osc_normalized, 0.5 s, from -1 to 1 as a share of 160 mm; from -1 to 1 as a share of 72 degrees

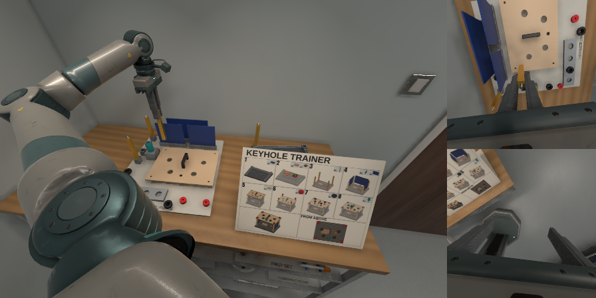R 467 -233 415, 0 0 -100, 0 -100 0, 128. L 344 728 256, -1 1 -100, -75 -66 0, 15. Base. Head 47 41. Camera 111 64 629, 51 55 -66, 74 -68 0

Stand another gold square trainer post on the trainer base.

[0.000, 0.000, 0.000, 0.000, 0.000, 0.000, -1.00, 0.455, -0.600, -0.045, 0.001, -0.003, 0.016, 1.00, 0.000, 0.000, 0.000, 0.000, 0.000]
